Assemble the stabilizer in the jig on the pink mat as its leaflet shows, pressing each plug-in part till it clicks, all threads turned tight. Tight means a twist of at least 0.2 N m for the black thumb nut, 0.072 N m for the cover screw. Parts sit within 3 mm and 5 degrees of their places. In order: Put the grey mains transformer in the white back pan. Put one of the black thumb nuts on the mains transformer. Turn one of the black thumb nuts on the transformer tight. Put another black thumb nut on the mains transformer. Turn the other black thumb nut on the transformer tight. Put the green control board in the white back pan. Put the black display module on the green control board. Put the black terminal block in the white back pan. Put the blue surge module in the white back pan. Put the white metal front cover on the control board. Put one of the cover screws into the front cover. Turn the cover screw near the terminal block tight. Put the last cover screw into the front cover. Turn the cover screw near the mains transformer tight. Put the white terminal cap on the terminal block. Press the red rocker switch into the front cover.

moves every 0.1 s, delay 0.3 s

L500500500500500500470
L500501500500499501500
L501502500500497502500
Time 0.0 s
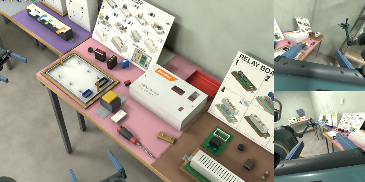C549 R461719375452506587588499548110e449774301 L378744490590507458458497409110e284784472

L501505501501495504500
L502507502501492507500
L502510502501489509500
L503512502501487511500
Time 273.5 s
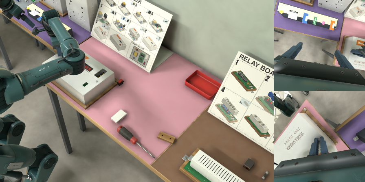C549 R403783557500600499482501598008e435730490 L362760590529591531573500432110e275727594

R498501501501556500500
R498501502501556500500
R498500502501556500500
R498500502501556500500
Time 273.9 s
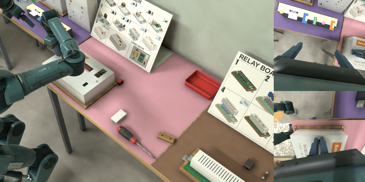C549 R403783557501600500550500586008e435731489 L362760590529591531573500432110e275727594

R498500502501556500500
R499500502501556500500
R499500502501556500500
R499500502501556499500e497509500
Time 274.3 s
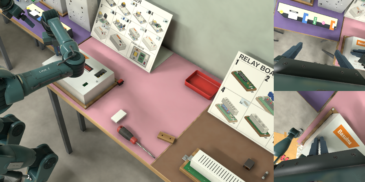C549 R403783557500600499599500512008e434733489 L362760590529591531573500432110e275727594

R499500502501556499500
R499500502501556500500
R500500502501556500500
R500500502501556500500
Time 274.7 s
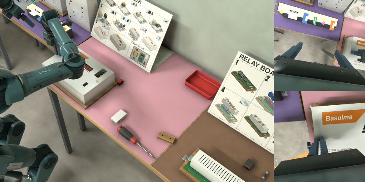C549 R403783557500600499577499436008e434736489 L362760590529591531573500432110e275727594

R500500502501556500500
R500500501501552499500
R500500501501534499500
hold
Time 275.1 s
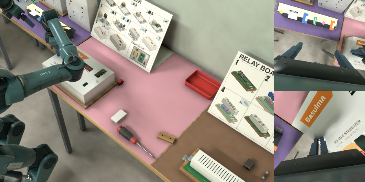C549 R403783557500600499505499400008e433739489 L362760590529591531573500432110e275727594

hold
R500500501500500500500
hold
hold
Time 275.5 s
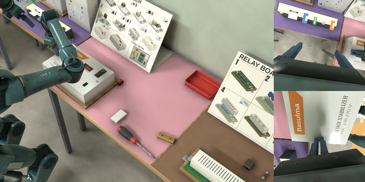C549 R403783557500600500456500410008e432741489 L362760590529591531573500432110e275727594

hold
R500500501500500500512
hold
R500500500
hold
R500500500500496500500
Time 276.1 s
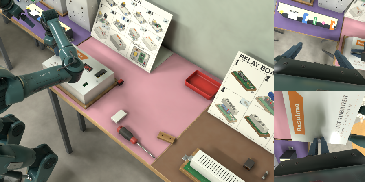C549 R403783558500600499456500410011e432741490 L362760590529591531573500432110e275727594

R500500500500477500500
R500500500500457500500
R500500500500447500500
R500500500500445500500
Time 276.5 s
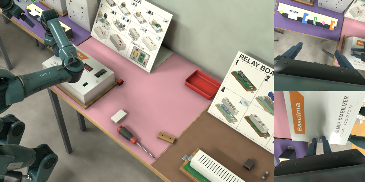C549 R403783558500600500462500408020e432741490 L362760591529591531573500432110e275727594

R501500499499445500500
R501500500499444500500
R500501500500445500500
R500500500500445500500
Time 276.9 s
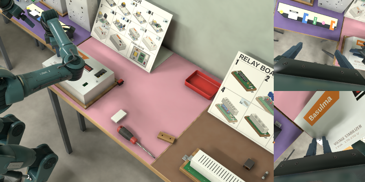C549 R403783558500600500537500407020e433738489 L362760591529591531573500432110e275727594

R500500499499445500500
R500501500499445500500
R500501500500445500500
R500501500500445500500e501499499
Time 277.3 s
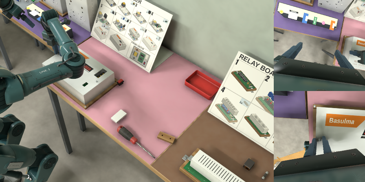C549 R403783558500600500593500464020e434735489 L362760590529591531573500432110e275727594

R500501499499444500500
R500501499499444500500
R501501499499445500500
R501501499499445500500
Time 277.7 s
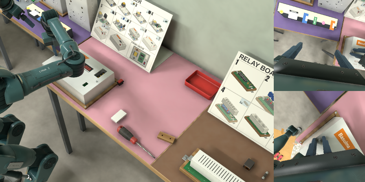C549 R403783558500600501594500534020e435733489 L362760591529591531573500432110e275727594

R501501500500445500500
R500501500500445500500
R500501500500445500500
R501501500499444500500
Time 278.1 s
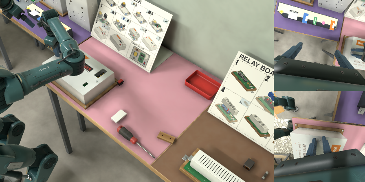C549 R403783558500600500530500596020e435731490 L362760590529591531573500432110e275727594

R502501500499445500500
R501501500500444500500
R499501500500444500500
R499501500500444500500
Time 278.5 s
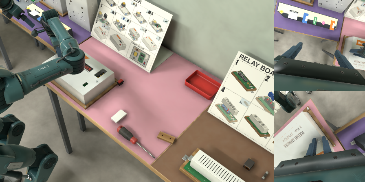C549 R403783557500600500460500592020e435729490 L362760590529591531573500432110e275727594

R499501500499445500500
R500501499499448500500
R500501499500467500500
R500501499500488500500
